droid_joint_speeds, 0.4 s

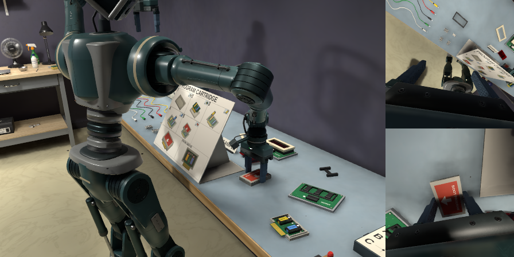R joints 86 93 -125 118 -110 57 46, 269 -426 15, -1 0 -100, 26 97 0, 59. L joints 152 37 -119 97 -42 99 -129, 374 184 483, 0 0 -100, 0 -100 0, 110. Torso joints 472. Base. Camera -640 -963 585, 70 63 -35, 66 -75 -5

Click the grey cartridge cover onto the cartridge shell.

[0.11, 0.40, 0.28, 0.15, 0.20, 0.37, 0.26, 0.55, 0.00, 0.00, 0.00, 0.00, 0.00, 0.00, 0.00, 0.00, 0.000, 0.000, 0.000, 0.000]
